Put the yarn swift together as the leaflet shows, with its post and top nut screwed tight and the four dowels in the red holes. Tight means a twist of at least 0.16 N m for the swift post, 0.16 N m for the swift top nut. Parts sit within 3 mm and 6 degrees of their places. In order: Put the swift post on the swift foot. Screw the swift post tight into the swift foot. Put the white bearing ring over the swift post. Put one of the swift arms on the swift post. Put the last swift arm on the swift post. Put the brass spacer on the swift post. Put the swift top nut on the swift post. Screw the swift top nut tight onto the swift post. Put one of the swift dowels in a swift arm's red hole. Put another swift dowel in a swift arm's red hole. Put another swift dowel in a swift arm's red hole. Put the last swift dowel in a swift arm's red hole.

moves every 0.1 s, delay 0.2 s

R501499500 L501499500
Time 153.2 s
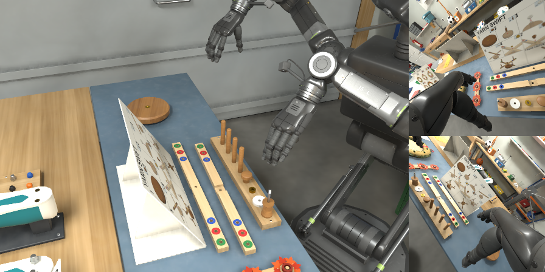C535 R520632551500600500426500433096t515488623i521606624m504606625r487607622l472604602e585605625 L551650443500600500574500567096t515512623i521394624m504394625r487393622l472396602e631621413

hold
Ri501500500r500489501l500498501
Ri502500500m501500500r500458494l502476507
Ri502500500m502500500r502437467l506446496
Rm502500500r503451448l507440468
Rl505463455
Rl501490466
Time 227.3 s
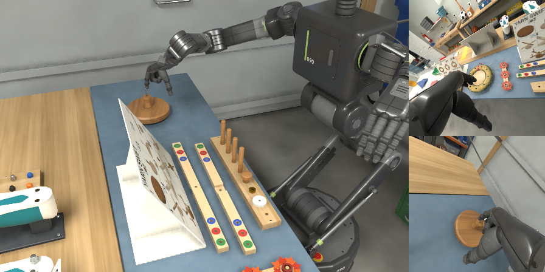C535 R458674565499600500411499546064t515493624i515601625m506543574r490540566l478539559e510650624 L591620410500600500570500572096t515512623i521394624m504394625r487393622l472396602e673615431

R536501454499481500500t500514502i500486502m500500497r500501498l501500498e497505477
R535501456500482500500t500503500i500499500m500501500r500501500l500500501
R535501455500482499500t500506500i500495500m500500499r500500499l500500499
R534500455499482499500t500493498i500507498m500500502r500500501l500500501
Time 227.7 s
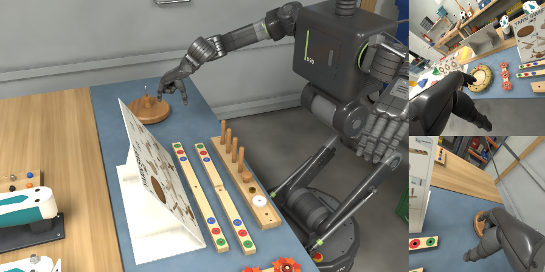C535 R473675546499600500402499521054t515499626i515593627m506543573r490540565l479539559e509653615 L591620410500600500570500572096t515512623i521394624m504394625r487393622l472396602e673615430

R534500455499481500500t500500499i500501499m500500501
R534501456500482500500t500498499i500502499r500500501e501501469
R535501456500482499500t500510501i500490501m500500498r500500499l500500499
R535501455499482499500t500502500i500499500m500500501r500499500l501500500
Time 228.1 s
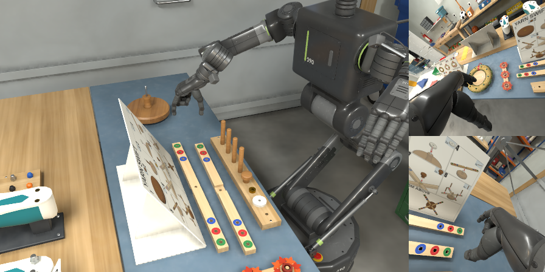C535 R488675526500600500400500495053t515500625i515593626m506543574r490541566l479539559e508656602 L591620410500600500570500572096t515512623i521394624m504394625r487393622l472396602e673615430

R535501455499482500500t500502497i500497496m500500501l500500501
R535500456499482500500t500501494m500500501r500500501
R535500455500482500500t500505498i500497500e506495466
R535501455500482500500t501514500i501487501m500500497r500501498l501500498e502485467
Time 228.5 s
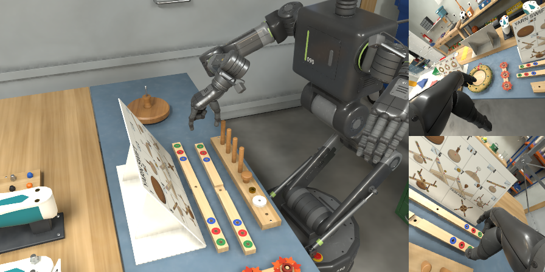C535 R502676507500600500405500469046t515505624i515589625m506543574r490540566l479539559e510656588 L591620410500600500570500572096t515512623i521394624m504394625r487393622l472396602e673615430

R534500455499482500500t500500498i500496492m500500499r499500500l501500500e503484467
R535500456499482499500t500498494i500501492m500500501r500500501e509490466
R535500456499482499500t499496493i499505492r500500501l500500501e514495466
R535502456499482500500t500502492i500500494m500500501e516495466
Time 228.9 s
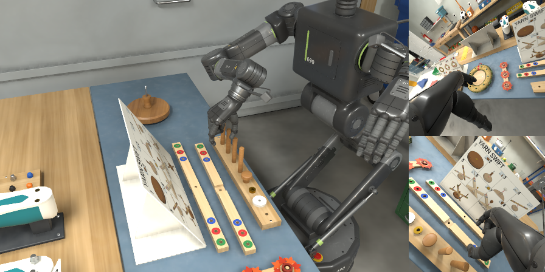C535 R517677488500600501416500445032t516514622i516578622m506544573r490540565l479539559e512652573 L591620410500600500570500572096t515512623i521394624m504394625r487393622l472396602e673615430

R535504456499481500500t500505499i500495499m500500499r500500499l500500499e515489467
R533511458499483500500t501513498i502487497m500500497r500500497l500500498e511481470
R529521462499484500500t501503494i501498495m500500501r500500501l501500500e509477473
R523535470499488500500t500502498i500499499m501500500r500500501l501500500e511488479
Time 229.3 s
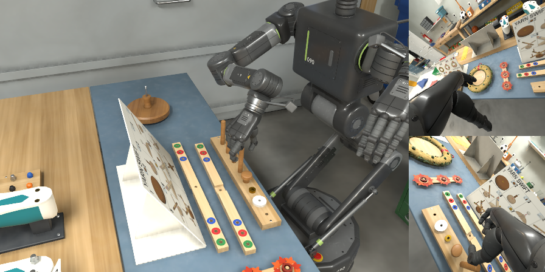C535 R532678469500600501434501425035t515513613i515581613m506544574r490540566l479539560e518648559 L591620410500600500570500572096t515512623i521394624m504394625r487393622l472396602e673615430

R515543480499492499500t499493498i499506498m500500501l500500501e514506487
R508542490499496499500t499499501i500500499e512517495
R503533497499498500500t500508498i501491496m500500498r500500498l500501498e509517499
R500518501t500500499i500499500m500500501r499500500l501500500e504510501
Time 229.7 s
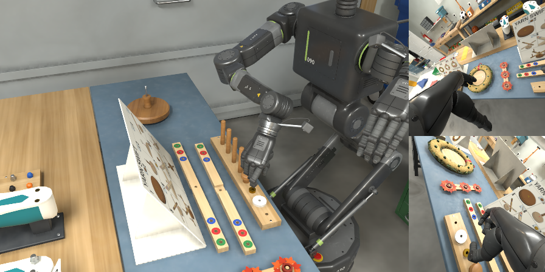C535 R541691455500600501448501415028t516517611i516577611m507544574r490540566l479539559e523644550 L591620410500600500570500572096t515512623i521394624m504394625r487393622l472396602e673615430

R500506502t501497497i500504499m500500501r500500501l500500501
hold
Rt500498498
hold
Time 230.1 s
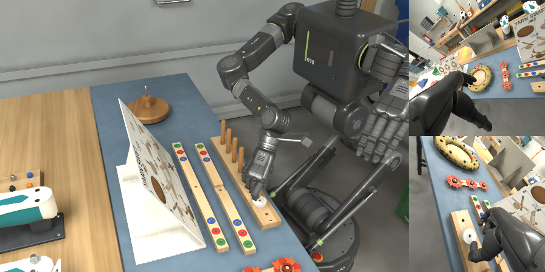C535 R542700454500600500450500414027t516517609i516575608m506543574r490540566l479539559e525648550 L591620410500600500570500572096t515512623i521394624m504394625r487393622l472396602e673615430

R500505501
R499514501
R499519501
R499516501
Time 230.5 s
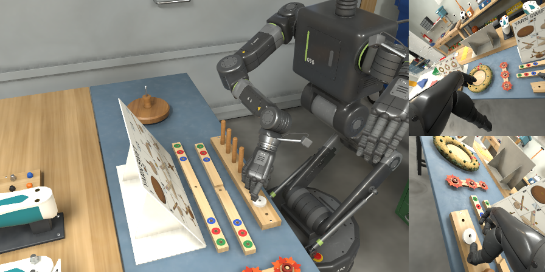C535 R542701454500600500450500414031t516515607i516578607m506544574r490540566l478539560e525649550 L591620410500600500570500572096t515512623i521394624m504394625r487393622l472396602e673615430

R500512501
R499509501
R500508501
R500507501
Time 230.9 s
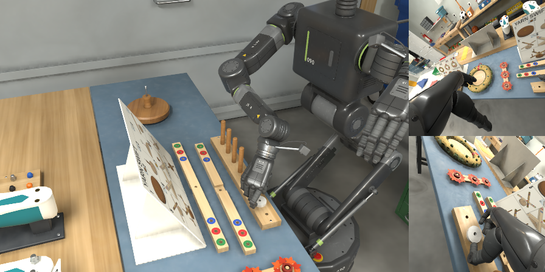C535 R542708454500600500450500414031t516515607i516578607m506544574r490540566l478539560e526652550 L591620410500600500570500572096t515512623i521394624m504394625r487393622l472396602e673615430

R500505501
hold
hold
Rt501505499i500495500
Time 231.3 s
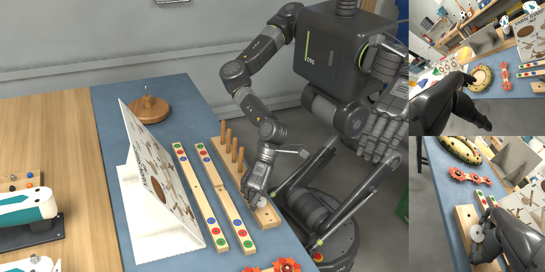C535 R542711454500600500450500414030t515516607i516578607m506544574r490540566l478539560e527654551 L591619410499600500570500572096t515512623i521394624m504394625r487393622l472396602e673615430

hold
hold
R500503502500500499500t501504500i500496501
Ri501496501
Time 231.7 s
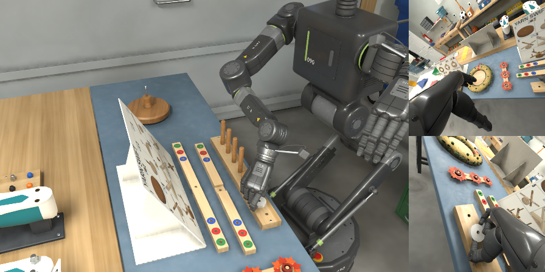C535 R542711454500600500450500414025t516520606i516575607m506544574r490540566l478539560e527654550 L591620410500600500570500572096t515512623i521394624m504394625r487393622l472396602e673615430

Rt500498501i500500501
Rt500501500i500498500m500500499r500500498l501500499
Ri500497500m500500497r500500497l501500497
Rt500502500r500500497
Rt500503500i500496500m500500497r500500497l501500497
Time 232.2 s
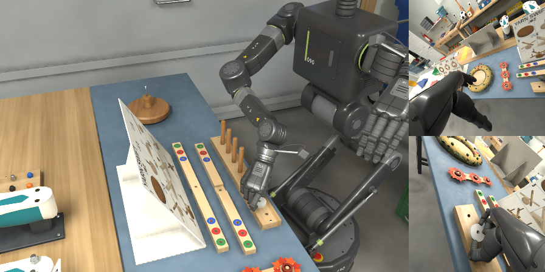C535 R542711454500600499450500414023t516520606i517574607m506544574r490540566l479539560e527654551 L591620410500600500570500572096t515512623i521394624m504394625r487393622l472396602e673615430

Rt500504500m500500497r500500497
Rm500500497r500500497l500500498
hold
R500502502t501505499i501495499m500500497r500501497l500501498
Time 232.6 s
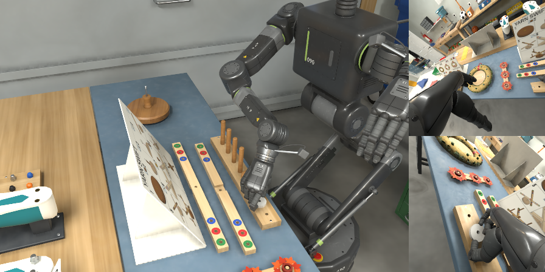C535 R542711454501600499450500414022t516521606i517573607m506544569r490540561l479539556e527654551 L591620410500600500570500572096t515512623i521394624m504394625r487393622l472396602e673615430

R500498502t501507499i501493499m500500497l500501498
R499494502t501508498m500500497r500501498l500501498
R499486501i501492498m500501497r499501498l500501498e497491498
R499477502e495487498
R497464505500501500500e490482501
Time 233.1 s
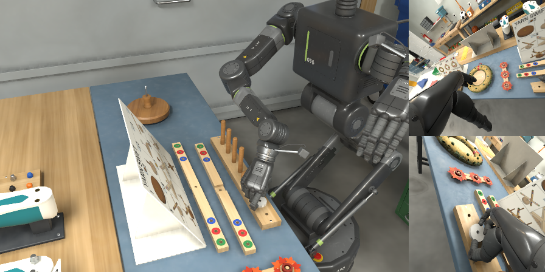C535 R542710454501600500450500414022t517521606i517573607m506544565r490541558l479540553e527654551 L591620410500600500570500572096t515512623i521394624m504394625r487393622l472396602e673615430

R492454511500502500500t500508498r500501499l500501499e485479505
R485451520500504500500e479478512
R478457529500506500500
R472468538500507500500
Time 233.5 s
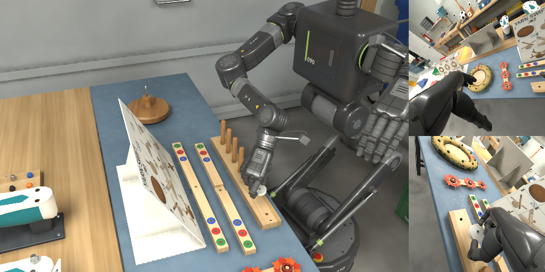C535 R540697456501600500448500414022t517522606i517573607m506545563r490542557l478541551e522647552 L591620410500600500570500572096t515512623i521394624m504394625r487393622l472396602e673615430

R467477543500508500500
R466486546501509500500e478494539
R465491547501510500500e480494541
R465493548501510500500e483495543
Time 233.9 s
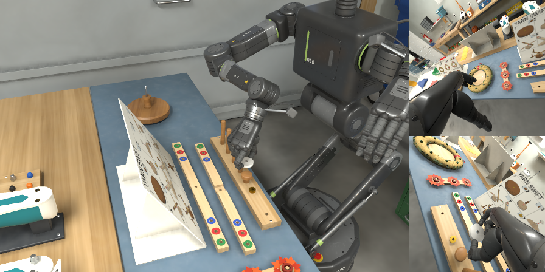C535 R530683470500600499441499420022t517522606i517573607m506545563r490542556l478542551e512642564 L591620410500600500570500572096t515512623i521394624m504394625r487393622l472396602e673615430

R464493548501510499500e485496545
R464492548501510499500e488495546
R464493548500509500500e491495546
R465492547500509500500e494494546
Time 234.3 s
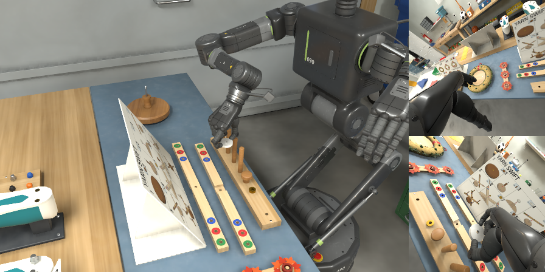C535 R515679490500600499430500429022t517522606i517573607m506545563r490542556l478542551e505640582 L591620410500600500570500572096t515512623i521394624m504394625r487393622l472396602e673615430

R465493547501509500500e497495544
R465492547501510500500e499493545
R465493547500509500500e502492544
R465492547500509500500e504491544
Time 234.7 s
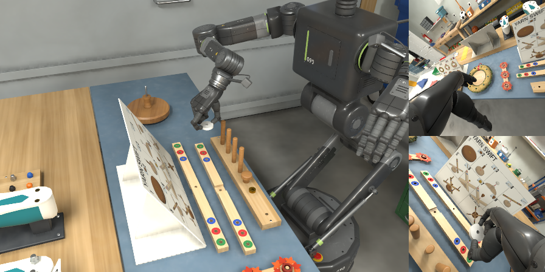C535 R500676509500600499421500439022t517522606i517573607m506545563r490542556l478542551e502637602 L591619410500600500570500572096t515512623i521394624m504394625r487393622l472396602e673615430

R465492547500509500500e506490542
R465492548501510500500
R465492547501510500500
R464492547500510500500
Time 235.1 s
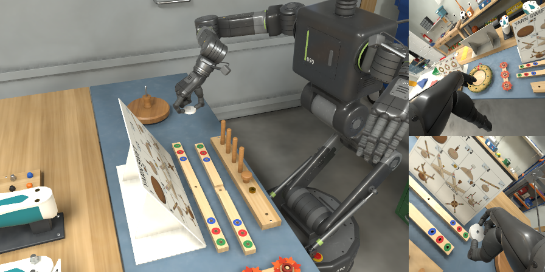C535 R486674529500600499413500450022t517522606i517573607m506545563r490542556l478542551e504634621 L591620410500600500570500572096t515512623i521394624m504394625r487393622l472396602e673615430

R465493546500509500500
R465493546500509500500
R465493547500509500500
R465492547500509501500e513489525
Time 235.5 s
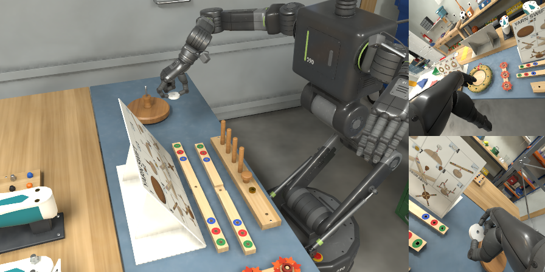C535 R471671548500600499407500463022t517522606i517573607m506545563r490542556l478542551e508631636 L591619410500600500570500572096t515512623i521394624m504394625r487393622l472396602e673615430

R465492547500510501500
R465492547500510500500
R465495547500510500500
R467501544500509500500
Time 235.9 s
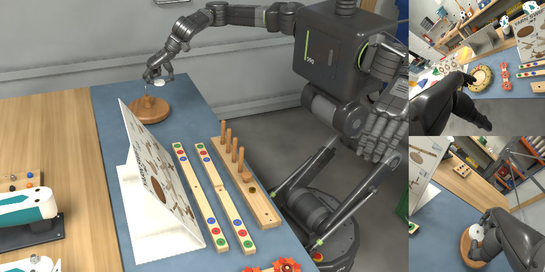C535 R457668567500600499403500475022t517522606i517573607m506545563r490542556l478542551e514627646 L591619410499600500570500572096t515512623i521394624m504394625r487393622l472396602e674615431

R471509539501508500500
R481519525501505501500
R492524511
R499518502
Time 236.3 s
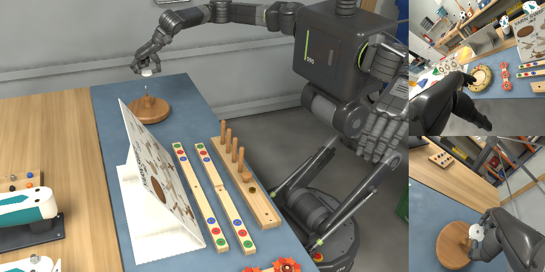C535 R443668585501600499401501488022t517522606i517573607m506545563r490542556l478542551e517626651 L591619411500600500570500572096t515512623i521394624m504394625r487393622l472396602e674615431

R500506500500500500500
hold
hold
hold
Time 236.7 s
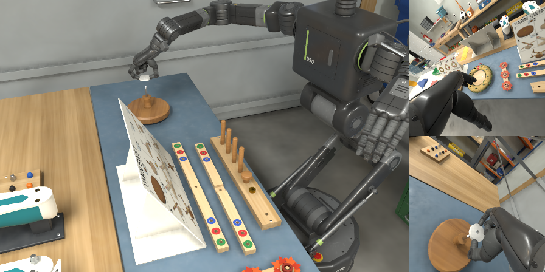C535 R441675588500600500401500490022t517522606i517573607m506545563r490542556l478542551e518628651 L591619411500600500570500572096t515512623i521394624m504394625r487393622l472396602e674615431

hold
hold
R500500499
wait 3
R501508501t499508498i502491497r500501499
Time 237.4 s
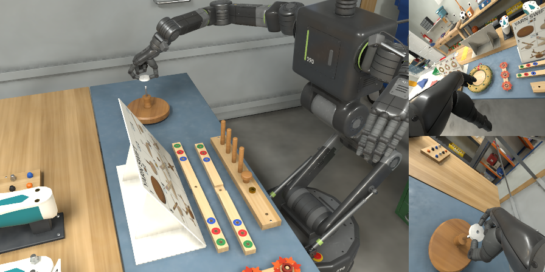C535 R441675588500600500401500490022t517522606i517573607m506545563r490542556l478542551e517628651 L591619411500600500570500572096t515512623i521394624m504394625r487393622l472396602e674615431

R502516501500500501500
R502518502
R501512501
R500506501
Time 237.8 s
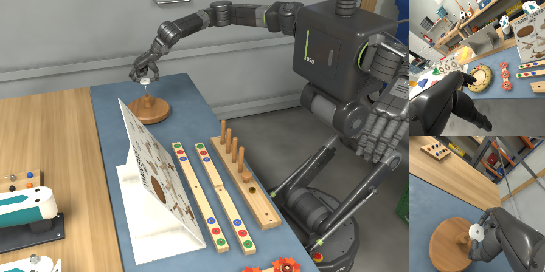C535 R442680588499600500401499490022t516522607i517573607m506545563r490543556l478542551e518629651 L591619411500600500570500572096t515512623i521394624m504394625r487393622l472396602e674615431

hold
hold
R500501499
R500502499500500499500
R500504499
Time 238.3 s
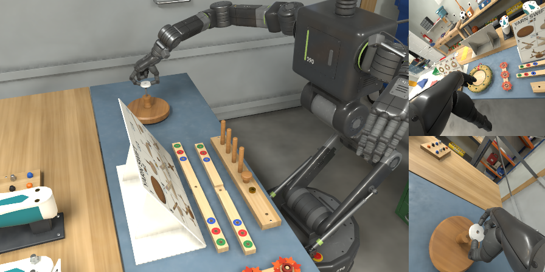C535 R442682588499600500401499490022t516522607i517573608m506545563r490543556l478542551e518630651 L591619411500600500570500572096t515512623i521394624m504394625r487393622l472396602e674615431

R500505500e499497500
R500508500
R500511500
R500512500
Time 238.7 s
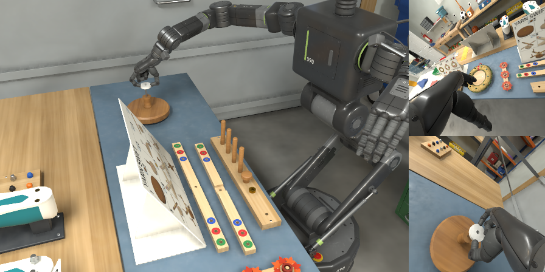C535 R442684588500600500401500490022t516522607i517573607m506545563r490543556l478542551e518630651 L591620411500600500570500572096t515512623i521394624m504394625r487393622l472396602e673615431

R501512500
R501512500
R500512500
R500512500
